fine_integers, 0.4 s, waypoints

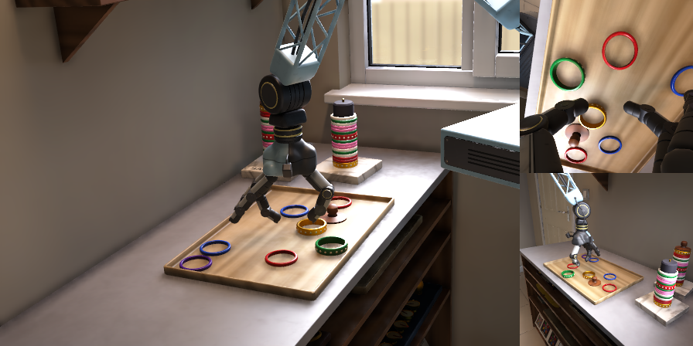R 444 387 66, -1 0 -100, 70 71 0, 57, tips 0 -41 165, 30 125 157, 0 39 168, -30 124 157. Camera -699 1263 671, 78 -54 -33, -59 -80 -8
44354,38713,6608,-11921,-29020,56,5714,0,-4145,16523,3034,12456,15656,0,3900,16761,-3034,12434,15683

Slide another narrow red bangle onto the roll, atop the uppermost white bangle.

39237,46899,4350,-11882,-29008,-19,5737,0,-4101,16531,3034,12464,15647,0,3911,16752,-3034,12442,15674
